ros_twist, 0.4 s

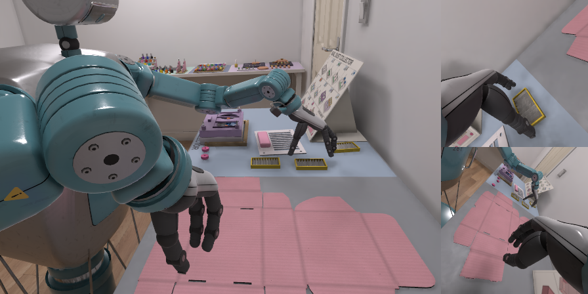R 432 -334 166, 0 0 -100, 34 94 0, 26, tips 15 26 124, 24 67 126, 6 67 125. L 660 218 47, 0 0 -100, -100 1 0, 96, tips 15 10 124, 24 -102 126, 7 -105 125. Base. Camera 514 -613 418, -13 91 -39, 99 11 -6

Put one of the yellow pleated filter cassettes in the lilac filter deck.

right_twist: {linear: {x: 0.000, y: 0.000, z: 0.000}, angular: {x: 0.00, y: 0.00, z: 0.00}}
right_gripper: {position: 0.026}
right_thumb: {thumb_x: 0.000, thumb_y: 0.000, thumb_z: 0.000}
right_index: {index_x: 0.000, index_y: 0.000, index_z: 0.000}
right_middle: {middle_x: 0.000, middle_y: 0.000, middle_z: 0.000}
left_twist: {linear: {x: -0.002, y: 0.000, z: -0.011}, angular: {x: 0.00, y: 0.00, z: 0.01}}
left_gripper: {position: 0.096}
left_thumb: {thumb_x: 0.000, thumb_y: 0.000, thumb_z: 0.000}
left_index: {index_x: 0.000, index_y: 0.000, index_z: 0.000}
left_middle: {middle_x: 0.000, middle_y: 0.000, middle_z: 0.000}
cmd_vel: {linear: {x: 0.000, y: 0.000}, angular: {z: 0.000}}
